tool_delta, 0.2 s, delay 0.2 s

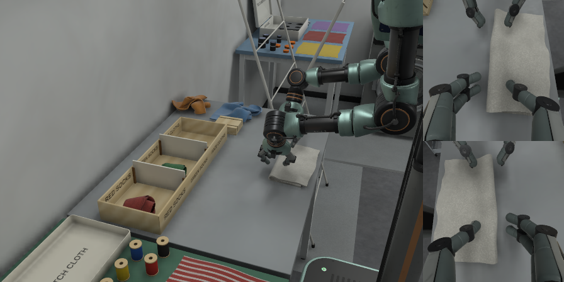R 259 750 1301, -23 84 -49, -92 -2 39, 41, tips 0 -30 146, 12 28 147, -12 28 147. L 212 747 1171, 14 84 53, 93 8 -37, 40, tips 0 29 145, 12 -28 147, -12 -28 147. Base. Camera 800, -1 50 87, 100 1 0

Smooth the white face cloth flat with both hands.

R487499519505500501499t500500500i500500500m500500500 L495495513490501497500t500500500i500500500m500500500 B500500500
